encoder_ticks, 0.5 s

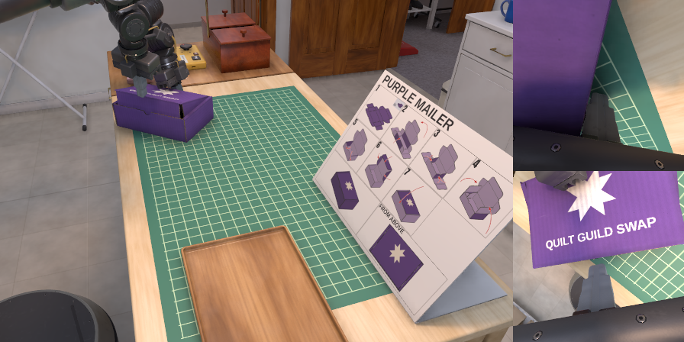R joints 104 1 -115 92 -49 9 -33, 524 45 138, 7 26 -96, 60 -79 -16, 0. L joints 84 17 -109 61 -52 8 84, 669 148 20, 16 -25 -95, 81 59 -1, 0. Torso joints 775. Base. Camera 259 -1010 624, 41 70 -58, 86 -51 0
3235,2058,734,3090,1486,2149,1677,0,3006,2239,802,2742,1462,2141,3006,0,775,0,0,2048

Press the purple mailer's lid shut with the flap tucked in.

3206,2001,709,2978,1487,2173,1634,0,3001,2243,802,2751,1474,2124,3006,0,774,0,0,2048
